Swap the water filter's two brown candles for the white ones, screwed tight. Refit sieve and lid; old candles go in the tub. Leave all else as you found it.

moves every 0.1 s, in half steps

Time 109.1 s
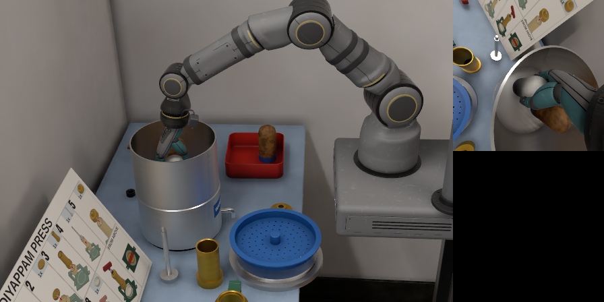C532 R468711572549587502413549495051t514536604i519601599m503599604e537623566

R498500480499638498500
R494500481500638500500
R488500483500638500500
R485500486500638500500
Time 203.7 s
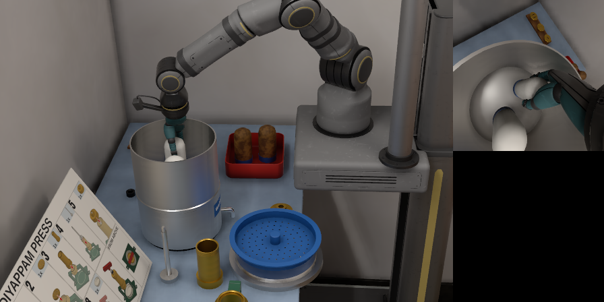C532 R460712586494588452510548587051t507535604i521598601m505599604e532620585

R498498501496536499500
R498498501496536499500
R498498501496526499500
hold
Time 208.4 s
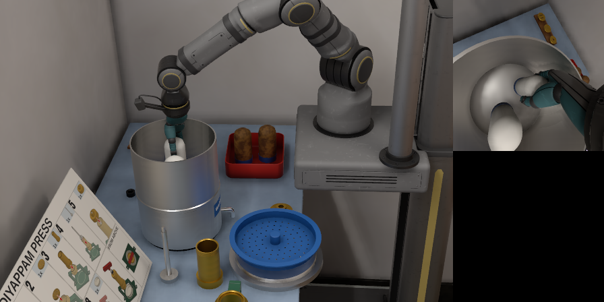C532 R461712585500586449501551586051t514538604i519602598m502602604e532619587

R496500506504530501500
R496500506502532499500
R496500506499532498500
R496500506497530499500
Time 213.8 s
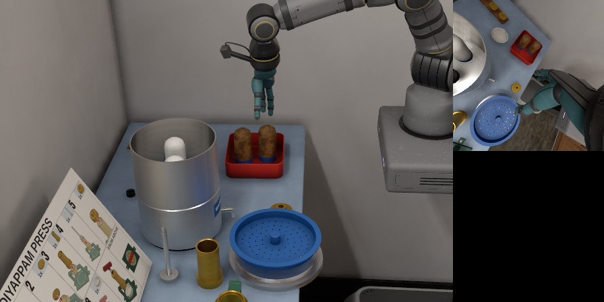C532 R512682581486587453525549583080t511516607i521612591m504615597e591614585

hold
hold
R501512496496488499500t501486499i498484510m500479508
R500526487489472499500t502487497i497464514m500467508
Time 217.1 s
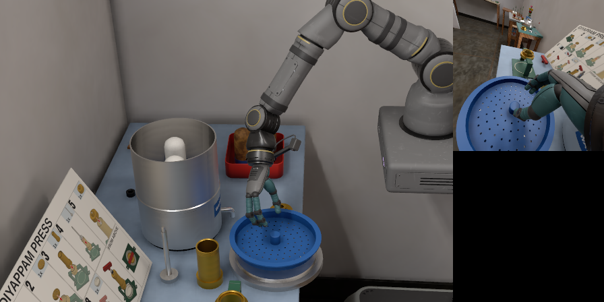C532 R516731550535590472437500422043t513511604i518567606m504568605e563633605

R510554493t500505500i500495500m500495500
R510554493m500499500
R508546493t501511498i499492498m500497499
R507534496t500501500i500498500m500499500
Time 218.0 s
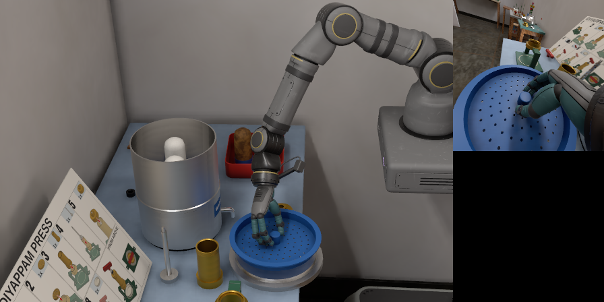C532 R518744548535590472437500422033t513517604i518562605m504563605e558641606

Ri500495500
Ri500495500m500495500
Rt500504500i500495500m500495500
Rt500504500i500495500m500495500
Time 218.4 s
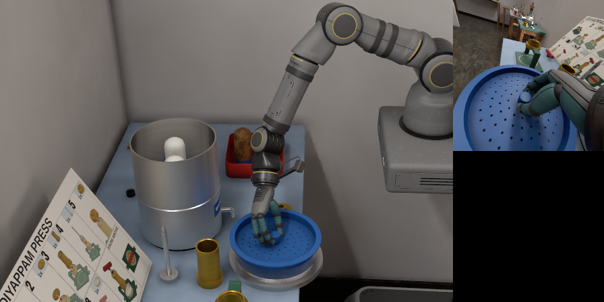C532 R518744548535590472437500422022t513522604i518556605m504557605e558641606

Rt500504500i500495500m500495500
Rt500500499i500499500m499500500
Rt500505499i500497499m500499500
R501500502t501511497i500494498m500498499
Rt501515496i499491497m500496498
R501490502
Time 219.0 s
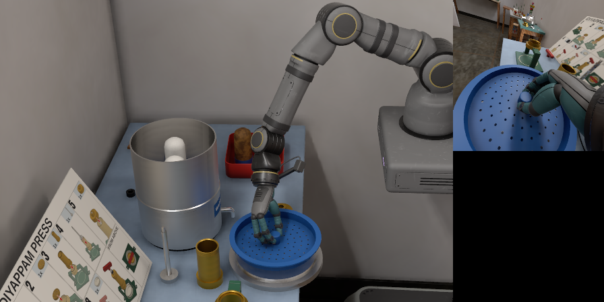C532 R518744548535590472437500422017t513524604i518554605m503554605e558641606

R501474502i499491497m500495498
R500458500
R498448501e524460488
R497430503500504500500
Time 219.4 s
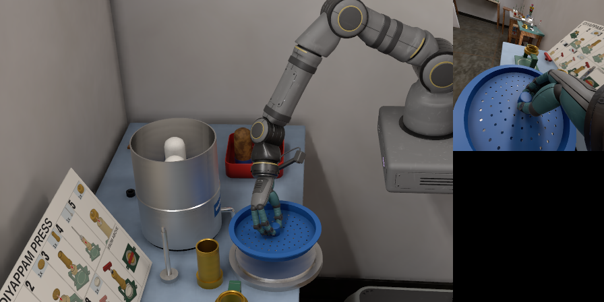C532 R518736548534590472437500422017t512524604i517554605m503554605e560636605

R490406509500510500500
R482384514500518500500
R475372519500522500500
R473366519500526500500
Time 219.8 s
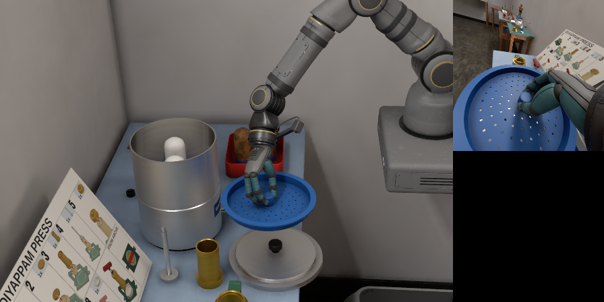C532 R514715550531590468429500430017t512524604i517554605m503554605e570624605

R471364520499528498500
R469366522500530500500
R464370524500530500500
R452388532500530500500
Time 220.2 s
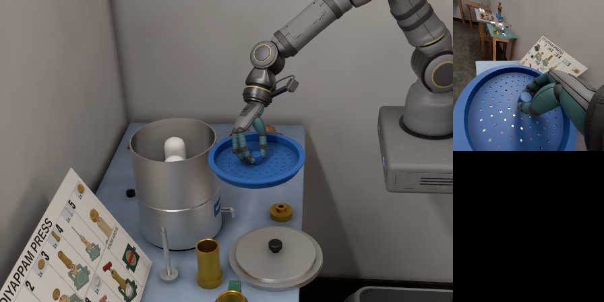C532 R508690554524590463416500445017t512524604i517553605m503554605e583613604

R431418545499530498500
R408452559499530498500
R392480568500532500500
R385496573500532500500
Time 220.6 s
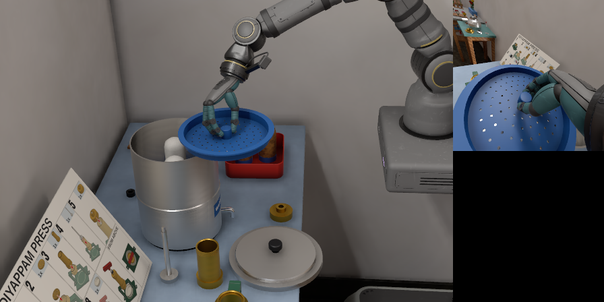C532 R491682564517590459407501463017t512524604i517553605m503554605e581615605

R383502573501530502500
R385508573501526502500
R390514569501524502500
R407518557498520501500
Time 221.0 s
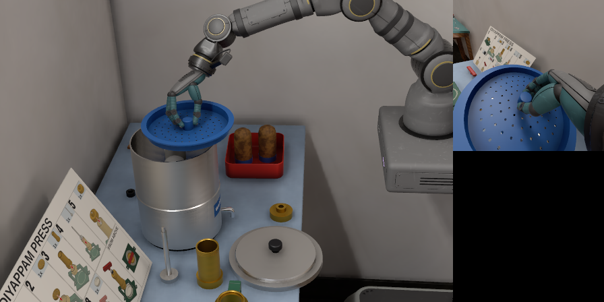C532 R469683577510590457402501478017t512524604i517553605m503554605e568626606

R430518544498514501500
R459514528
R481506512501504502500
hold
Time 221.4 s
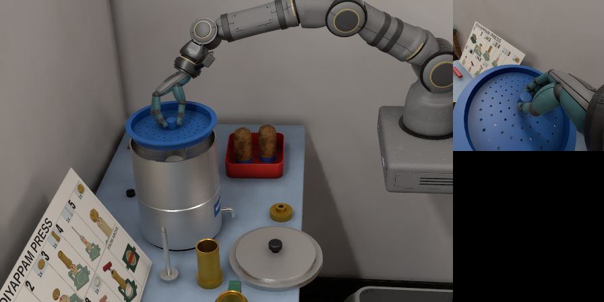C532 R462686582508590457401501483017t512524604i517553605m503554605e561635607

hold
R501498502
hold
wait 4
R502516499501500502500
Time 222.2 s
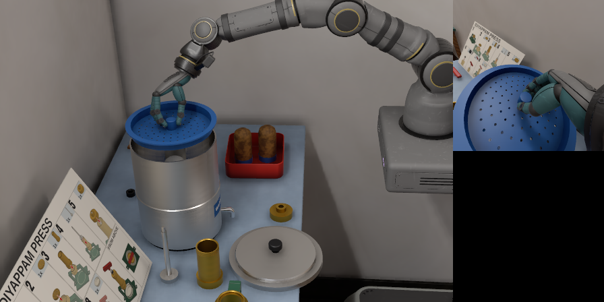C532 R462686582508590457401500483017t512524604i517553605m503554605e561635607

R502534499
R502542499
R501538502
R503534501
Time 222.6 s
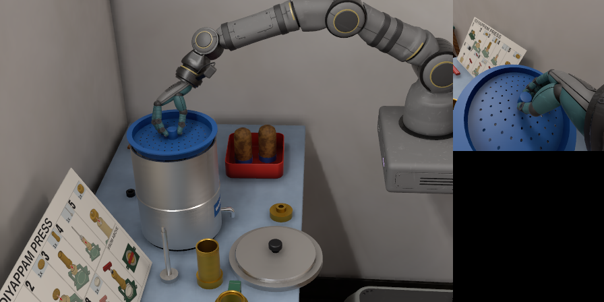C532 R462693582507590457401500483017t512524604i517553605m503554605e561636607

R503530501
R503518501
R501508502
hold
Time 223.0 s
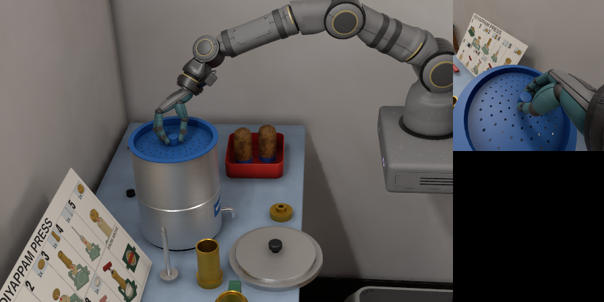C532 R462697582507590457401500483017t512524604i517553605m503554605e560637608

hold
Rt500507499i500495499m500498500
R501498502t499500500i500499500m500499500
Rt500499500i500501500m500501500
R501494502t500499500i500502500m500502500
R499478504t500498500i500502500m500503500
R501460508t500497500i500503500m500503500
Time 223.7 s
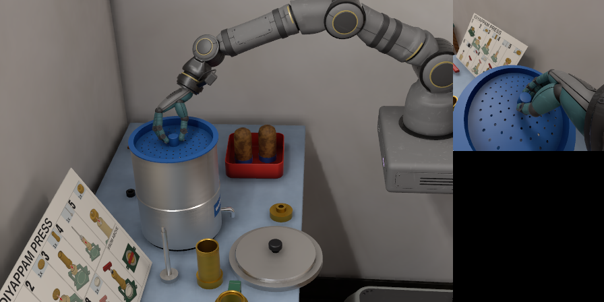C532 R462695582507590457401500483022t512522605i518556605m503556605e560636608

R512450505500496500500t500491500i500509500m500508500e512478492
R529452493500492500500t500487500i500514500m500513500e522466491
R558462471500486500500
R585478452500480500500
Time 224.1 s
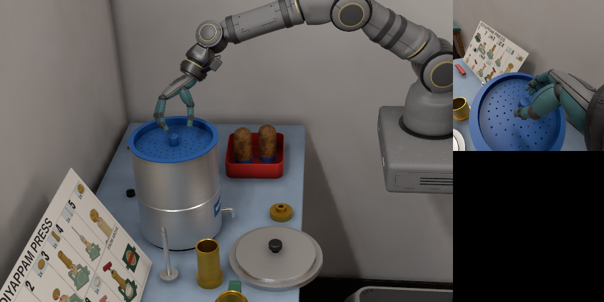C532 R467687580509590457402499479044t512511605i518568606m503568605e565630607

R606488437500474500500
R611498433500470500500t501499500
R602510438499470498500
R587526445499470498500
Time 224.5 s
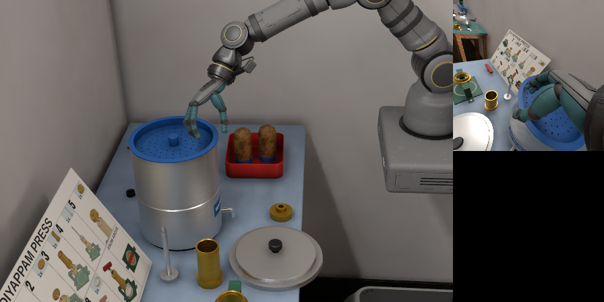C532 R487687568515590459407499463049t513508605i518570605m503570605e576619606

R575558453499468498500
R568588455499466498500
R562612459499464498500
R557620463500464500500
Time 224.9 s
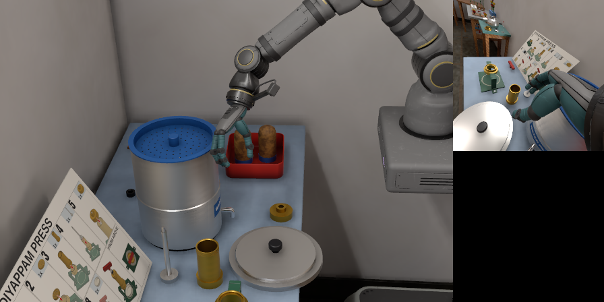C532 R500701560524590464417500444050t513508605i518570605m503570605e575620607

R554622466500464500500
R552622466500466500500
R549616470499470498500e450558495
R545606471499476498500e456558493
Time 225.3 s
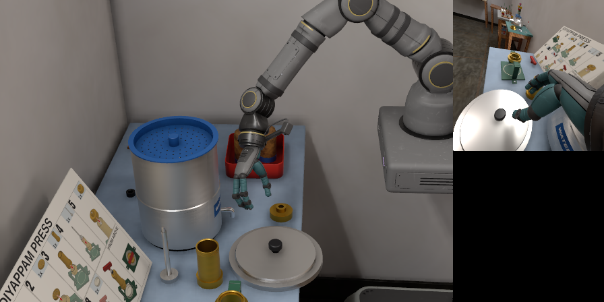C532 R510724553532590470432500427050t513508605i518570605m503570605e565629607

R535582478500484500500e468546493
R525556486500490500500
R513528494
hold
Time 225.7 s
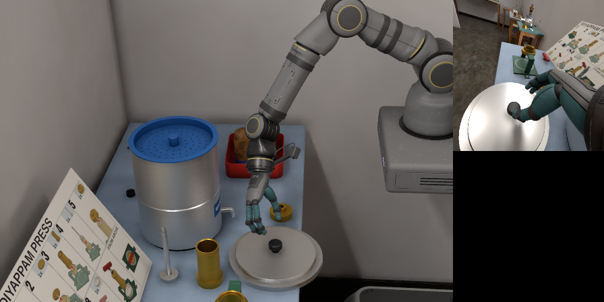C532 R516736550535590472438500422050t513508605i518570605m503570605e560636606

hold
hold
hold
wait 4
R504520499t500505500i500495500m501496500
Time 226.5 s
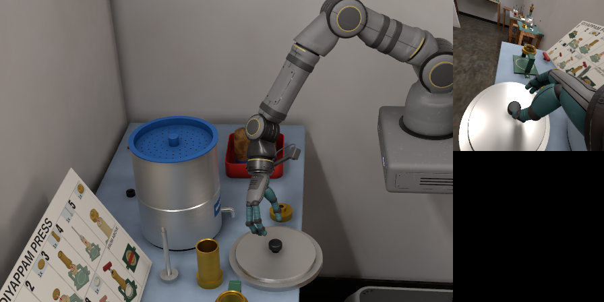C532 R516737550535590473438500422049t513508605i518570605m503570605e560637606

R509540495i500498500m501498500
R511554494t500502500
R510554493t500502500i500499500m500499500
R508546493t500506499i500495499m500497499
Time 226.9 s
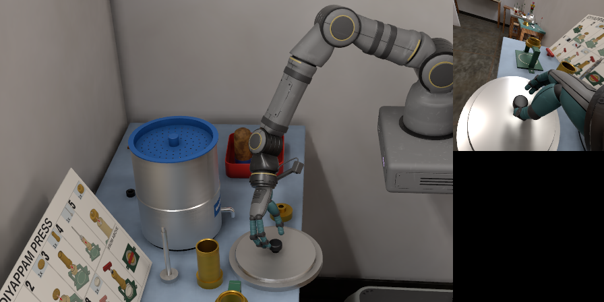C532 R517746548535590472438500422043t513512605i518567605m504568605e557642607

R507534496t500501500i500499500m500499500
R504518499t500507499i500495499m500497499
Rt500498500i500501500m500500501
hold
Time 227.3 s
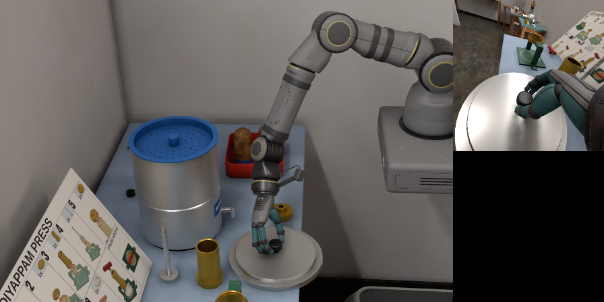C532 R518750548535590473438500422036t513516604i518564605m504565605e556646607

hold
hold
Rt500502500i500497500m500496499
Rt500505500i500495500m500494499
hold
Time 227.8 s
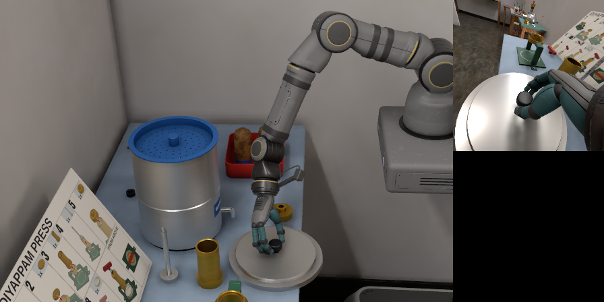C532 R518750548535590473438500422034t513516604i518562605m504562605e556646607

Rt500504500i500496500m500495500
Rt500504500i500496500m500496500
Ri500496500m500496500
Rt500499500i500496500m499500500
Ri500498500m500501500
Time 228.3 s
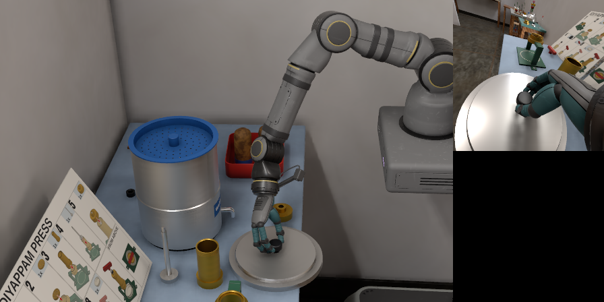C532 R518750548535590472438500422028t513517604i518558605m503559605e556646607

Rt500507499i500497499m500498499
Rt501515497i500493498m500495499
R501496502
R501482502i500492498m500495499
R500462500
R501432502498504501500t501514497i499491498m501494498
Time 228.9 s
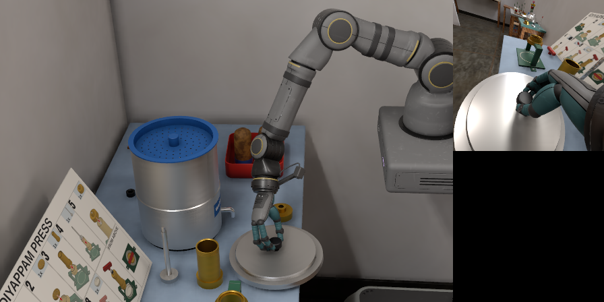C532 R518747548535590473438500422025t513520604i518557605m503558605e557644607

R501406502500508500500t501512497i499492498
R501384504500514500500t501514496i499491498
R501372502500516500500t502516496i499490497m500494498
R501368502500518500500t502518495i499489497m500493498
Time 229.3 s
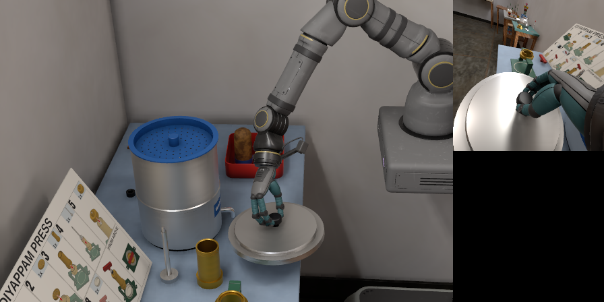C532 R518727548532590470432500427024t513520604i518556605m504558605e566629608

R501368504500520500500
R501368504500522500500
R503368503499522498500
R503368501499522498500
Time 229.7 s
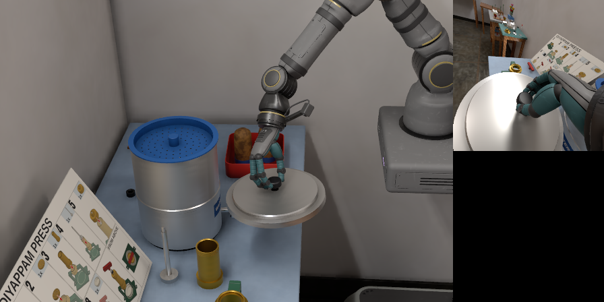C532 R518703548527590466423500437024t513520604i517556605m503557605e582614606

R499370504499522498500
R487382511498522501500
R468402523498522501500
R441436538500522500500
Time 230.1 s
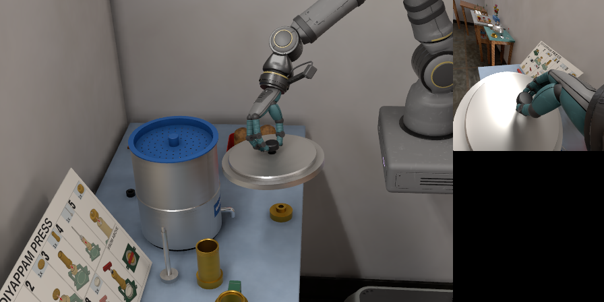C532 R516681550522590462414499449024t513520604i517556605m503557605e594608605

R414464553500522500500
R397486565500522500500
R390496569500524500500
R390500569500524500500
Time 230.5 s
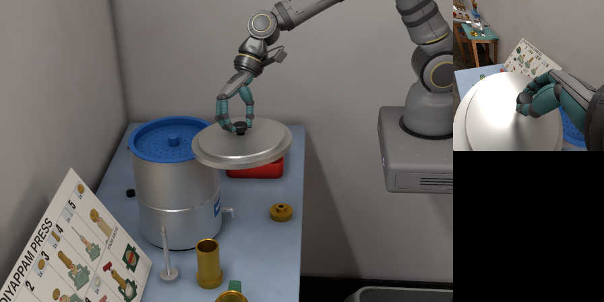C532 R498677560517590459408500461024t513520604i517556605m503557605e587612606

R390500569500522500500
R388498570498522501500
R390500569498520501500
R393502566501518502500
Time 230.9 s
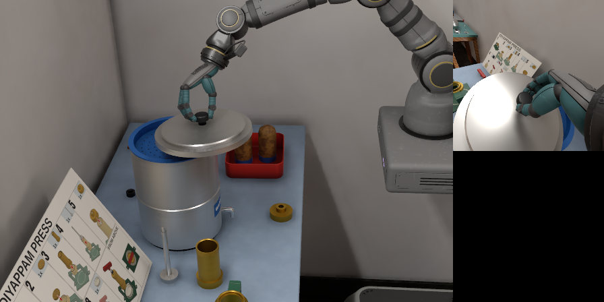C532 R477677573512589457403500475024t513520604i517556605m503557605e573621607

R403506558501516502500
R428514544501512502500
R457522529
R481516512
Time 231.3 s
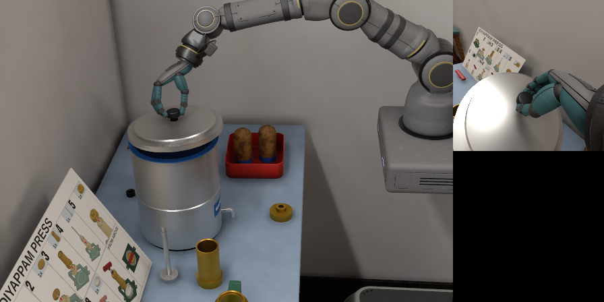C532 R463680581508590457402500482024t513520604i517556605m503557605e563633609

hold
hold
R501498502500502500500
hold
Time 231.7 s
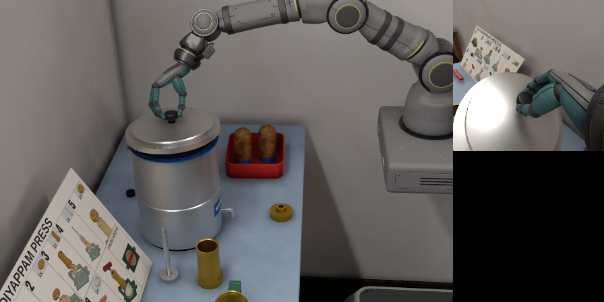C532 R462681582508590456402500483024t513520604i517556605m503557605e562634609

hold
hold
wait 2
R502504499508500504500
R503512497515500508500
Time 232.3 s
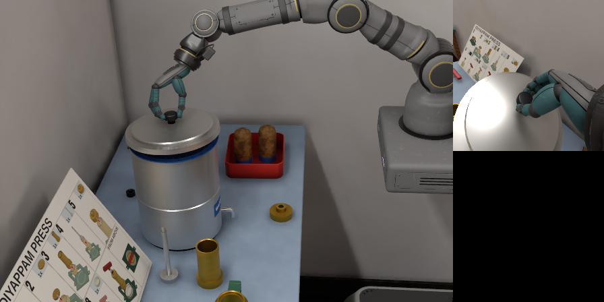C532 R462682582506591459401499483024t513520604i517556605m503557605e562634609

R503518497513500508500
R502520499e505494488
R503522501
R501520502
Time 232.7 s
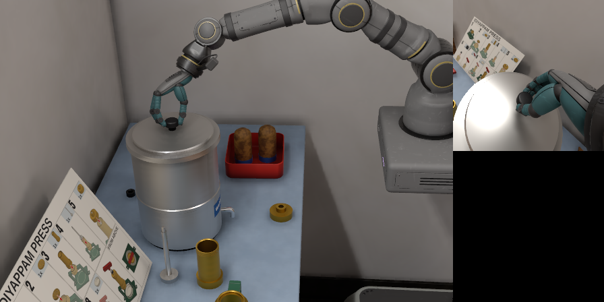C532 R462686582503593463401497483024t513520604i517556605m503557605e563632606

hold
R501504502
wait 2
Rt501509498i500495499m500496499
Rt500499500i500499500m500499500
R503496501i500501500m500501500
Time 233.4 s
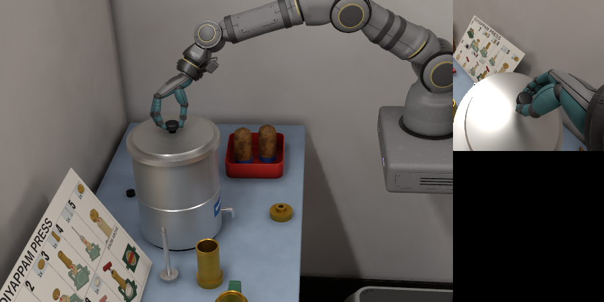C532 R462687582503593463401497483026t513518604i518557605m503558606e563632606

R503492501t500499500i500502500m500502500
R504476505t500499500i500502500m500503500
R505454509t500498500i500503500m500503500
R516428512t500492500i500509500m500509500
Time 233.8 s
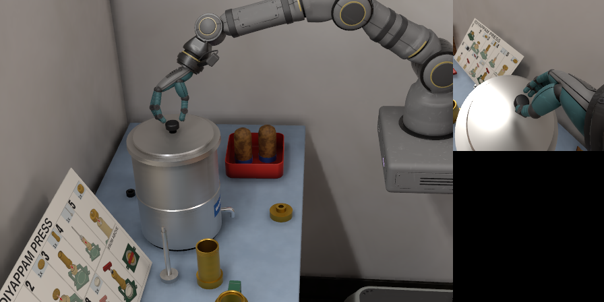C532 R463682582503593463401497483031t513517604i518560605m503561606e564631607

R528412510t500487500i500514500m500513500
R544406507t500487500i500514500m500513500
R552412504
R549426503
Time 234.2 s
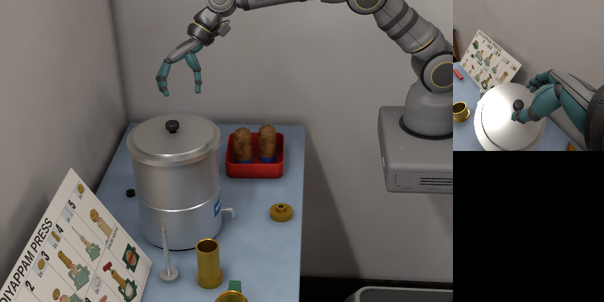C532 R471665583503593463401497483058t512504605i518575605m503575606e572622607

R539446502
R521470501
R509488501
hold
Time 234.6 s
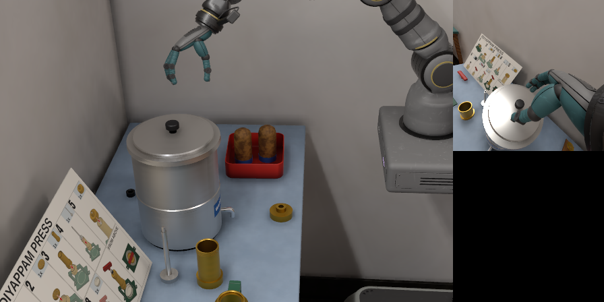C532 R475660583504593463401497483059t513503604i518575605m503575606e577618607

hold
hold
hold
hold
